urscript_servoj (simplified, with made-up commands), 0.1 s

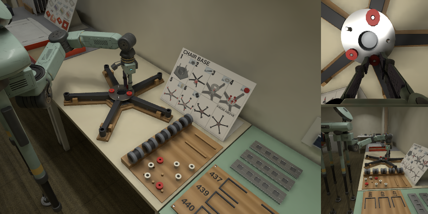R joints -50 99 77 112 76 98 136, 666 -59 80, 0 0 -100, 35 94 0, 26. Torso joints 531. Base. Camera 40 -884 828, 55 51 -66, 72 -70 6
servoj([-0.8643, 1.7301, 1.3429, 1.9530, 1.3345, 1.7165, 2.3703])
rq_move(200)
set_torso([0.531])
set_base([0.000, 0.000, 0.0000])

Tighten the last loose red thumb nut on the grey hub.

servoj([-0.8533, 1.6932, 1.3155, 1.9538, 1.3567, 1.7571, 2.8292])
rq_move(220)
set_base([0.000, 0.000, 0.0003])
